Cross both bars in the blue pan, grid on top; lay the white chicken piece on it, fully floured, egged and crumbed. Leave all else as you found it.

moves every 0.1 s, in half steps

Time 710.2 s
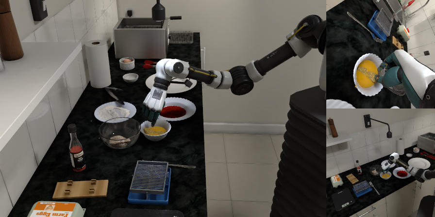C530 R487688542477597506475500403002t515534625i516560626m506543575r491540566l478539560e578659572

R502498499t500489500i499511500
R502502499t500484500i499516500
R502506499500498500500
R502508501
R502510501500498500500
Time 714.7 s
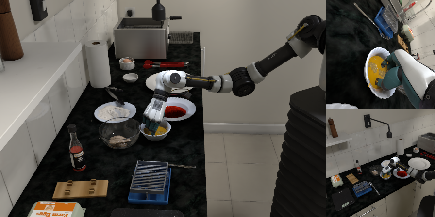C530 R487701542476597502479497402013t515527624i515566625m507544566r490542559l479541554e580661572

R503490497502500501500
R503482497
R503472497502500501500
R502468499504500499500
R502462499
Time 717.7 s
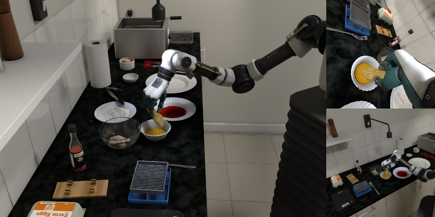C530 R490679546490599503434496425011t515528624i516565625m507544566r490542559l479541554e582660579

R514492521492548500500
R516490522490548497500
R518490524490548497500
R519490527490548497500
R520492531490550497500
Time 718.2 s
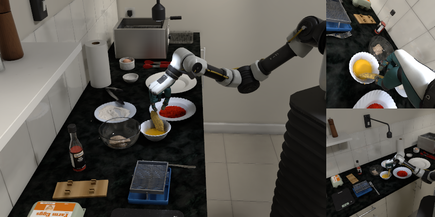C530 R494677552492600499410492458007t516531623i516562624m507544566r490542559l479541554e588664585

R521494534490550497500t500502500i500499500
R521494534492548498500t499500501i499500501m499500508r500498507l500498506
R516496522494532498500t499501501
R508496509t500502501i500498501
R502498501500502500500t500501500i500499500
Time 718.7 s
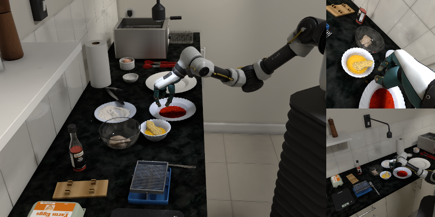C530 R497677558493600495401492489005t515532624i515562625m506543574r490540566l479539559e593665589

R501496498i500499500
Rt500502499i500497499
R502496499t501505499i501494499m500500497r500501498l501501498
Rr500500497l501500497
Rm500500497r500500497l501500497
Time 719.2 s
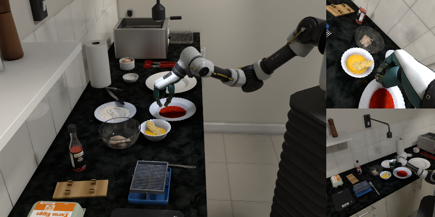C530 R497677558492600495401492489000t516537623i516556624m506544572r490540564l479539558e593665589

Rt499498501i499501501m500500502r500500502l500500502
Rt499496501i499504501r500500502l500500502
Rt499497501i499504501r500500502
Rm500500501r500500501l500500501
hold
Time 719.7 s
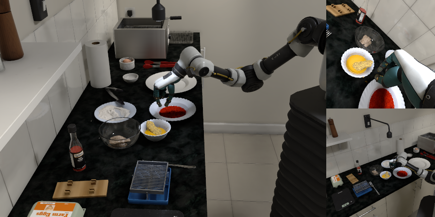C530 R497677558492600495401492489003t515534624i516559626m506544574r490540566l479539559e593665589

hold
hold
hold
hold
hold
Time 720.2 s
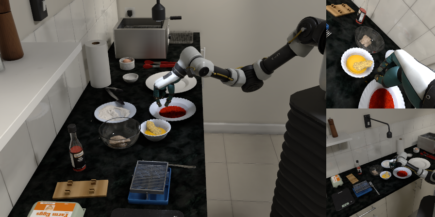C530 R497677558492600495401492489003t515534624i516559626m506544574r490540566l479539560e593665589

hold
hold
hold
hold
hold
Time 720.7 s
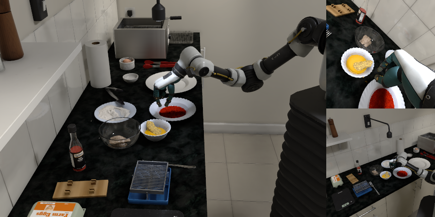C530 R497677558492600495401492489003t515534624i516559626m506544574r490540566l479539560e593665589

hold
hold
hold
hold
hold
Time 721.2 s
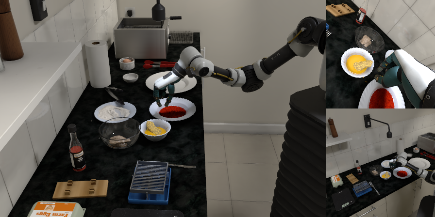C530 R497677558492600495401492489003t515534624i516559626m506544574r490540566l479539560e593665589

hold
hold
hold
hold
hold
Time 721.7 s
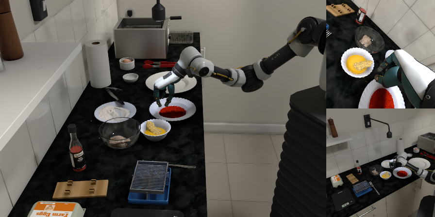C530 R497677558492600495401492489003t515534624i516559626m506544574r490540566l479539560e593665589

hold
hold
hold
hold
hold
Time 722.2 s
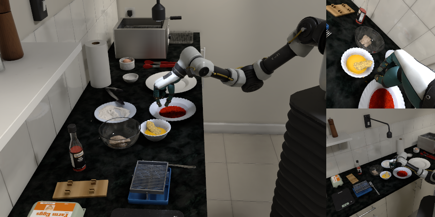C530 R497677558492600495401492489003t515534624i516559626m506544574r490540566l479539560e593665589

hold
hold
hold
hold
hold
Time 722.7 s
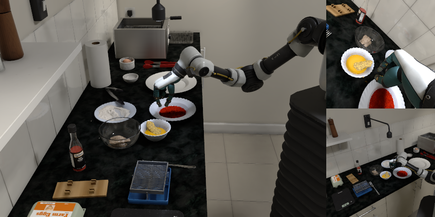C530 R497677558492600495401492489003t515534624i516559626m506544574r490540566l479539560e593665589

hold
hold
hold
hold
hold
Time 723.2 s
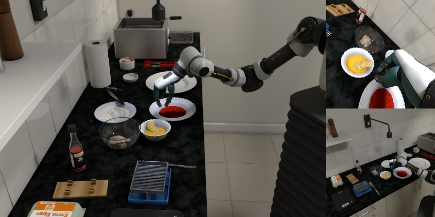C530 R497677558492600495401492489003t515534624i516559626m506544574r490540566l479539560e593665589

hold
hold
hold
hold
hold
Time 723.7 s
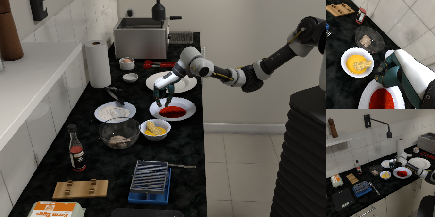C530 R497677558492600495401492489003t515534624i516559626m506544574r490540566l479539560e593665589

hold
hold
hold
hold
hold
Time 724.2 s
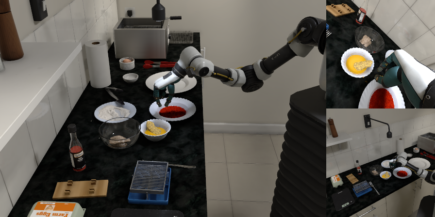C530 R497677558492600495401492489003t515534624i516559626m506544574r490540566l479539560e593665589

hold
hold
hold
hold
R498500491502492501500t500490500i499511500
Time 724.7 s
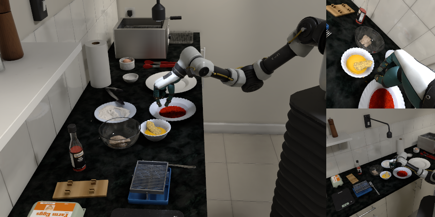C530 R497677558492600495401492489003t515534624i516559626m506544574r490540566l479539560e593665589

R496504486506480502500t500484500i499516500
R490508476510466501500
R488510471512456502500
R485512466514452502500
R486512469514452502500
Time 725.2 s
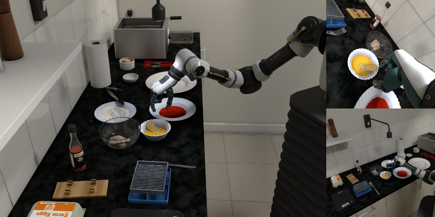C530 R494680553492600501408493460026t515518624i515575626m506544574r490540566l479539560e590665584

R487512467514452502500
R486512469514450502500
R488518469514454502500
R487524473514460502500
R491534481510474503500
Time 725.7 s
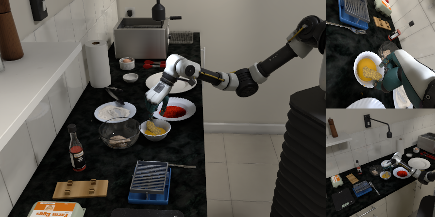C530 R490685546489599509431499427027t515518624i515575626m506544574r490540566l479539560e584664575

R493540489505488504500
R499540498
R500534500
R502528501
R501526496
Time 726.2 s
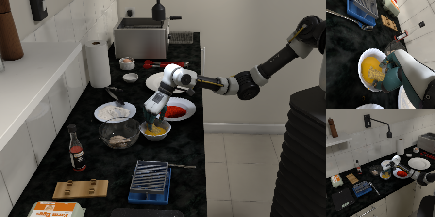C530 R489694545487599511435500424027t515518624i515575626m506544574r490540566l479539560e585666572

R500520494499500502500
R498514493
R496510493498500501500
R496508493498500501500
R496508493
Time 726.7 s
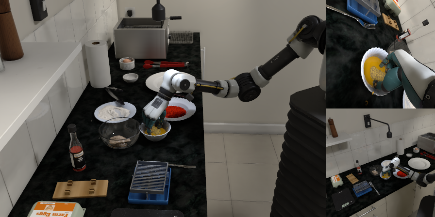C530 R487699544486599510435498424027t515518624i515575626m506544574r490540566l479539560e585666571

R498506493499500502500
hold
hold
hold
hold
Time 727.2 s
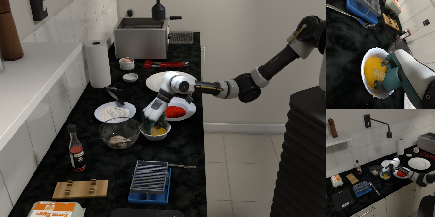C530 R487700543485598509435498424027t515518624i515575626m506544574r490540566l479539560e585666570

hold
hold
hold
hold
hold
